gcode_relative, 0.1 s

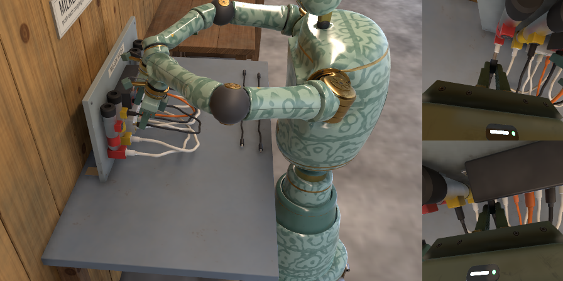R 639 -1 192, 36 -1 -93, -2 -100 1, 14. L 589 165 217, 36 -1 -93, -3 -100 0, 14. Base. Camera 339 1166 983, 3 -77 -64, -100 -5 1

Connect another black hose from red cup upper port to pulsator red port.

T1 G91 G1 X-0.8 Y-0.3 Z0.0 A0.0 B0.0 C0.0 S23.8
T2 G91 G1 X0.0 Y0.0 Z0.0 A0.0 B0.0 C0.0 S0.0
